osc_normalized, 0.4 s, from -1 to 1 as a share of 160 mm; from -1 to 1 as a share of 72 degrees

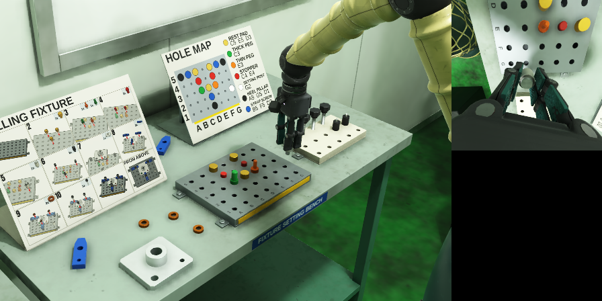R 594 -464 107, 0 0 -100, 73 -68 0, 25. Camera 290 883 913, 29 -80 -53, -93 -36 3

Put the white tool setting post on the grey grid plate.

[0.012, 0.041, -0.158, -0.003, -0.005, 0.037, 1.00]
